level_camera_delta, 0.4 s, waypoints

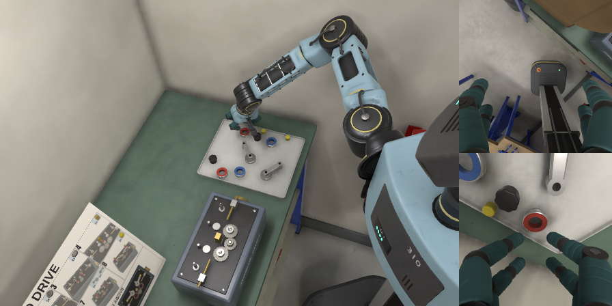R -63 1071 875, -13 93 35, -95 -1 -33, 27, tips 18 -21 131, 19 22 131, -19 22 131, -19 -22 131. L 28 760 55, 0 100 0, -26 0 97, 112, tips 19 66 131, 19 -66 131, -19 -66 131, -19 66 131. Base. Camera 1978, -8 82 57, 100 10 0

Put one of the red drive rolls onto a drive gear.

R500509499500500498519t500490501i500510500m500509500r500490500 L500500500500500500500 B500500500
